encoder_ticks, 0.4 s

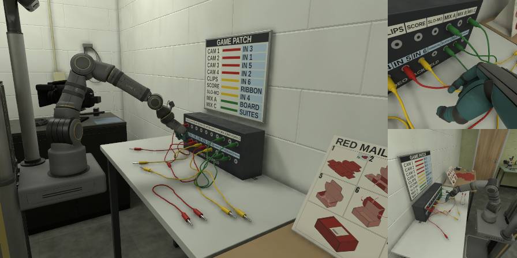R joints -55 25 -68 115 27 23 54, 531 -54 129, 37 36 -86, 36 -90 -23, 17, tips 12 19 104, 13 59 106, 6 36 62. Torso joints 534. Base. Camera -21 -1065 459, 50 83 -24, 86 -51 1
1428,2328,1278,3360,2356,2311,2665,17,12,19,104,13,59,106,6,36,62,534,0,0,2048

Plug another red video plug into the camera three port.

1668,2128,1471,3471,2478,2280,2143,17,11,19,104,13,59,106,6,36,61,534,0,0,2048
